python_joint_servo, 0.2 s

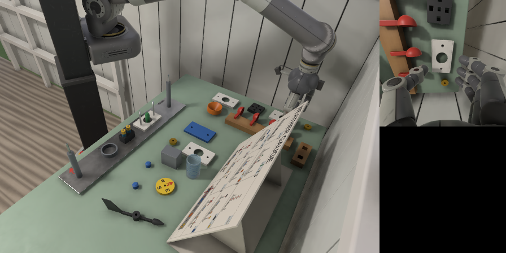R joints 40 66 -14 49 -7 78 -99, 584 -530 63, 2 1 -100, 90 44 2, 68, tips 0 -47 176, 30 45 178, 0 44 178, -30 44 178. Torso joints 759. Base. Camera -125 -1028 665, 36 64 -68, 89 -45 4
arm.servo_j([0.699, 1.158, -0.236, 0.853, -0.125, 1.353, -1.735])
arm.gripper.move(0.068)
arm.move_thumb(0.000, -0.047, 0.176)
arm.move_index(0.030, 0.045, 0.178)
arm.move_middle(0.000, 0.044, 0.178)
arm.move_ring(-0.030, 0.044, 0.178)
torso.move(0.759)
base.move(0.000, 0.000, 0.000)

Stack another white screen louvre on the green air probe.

arm.servo_j([0.701, 1.165, -0.234, 0.854, -0.121, 1.342, -1.731])
arm.gripper.move(0.069)
arm.move_index(0.030, 0.044, 0.178)
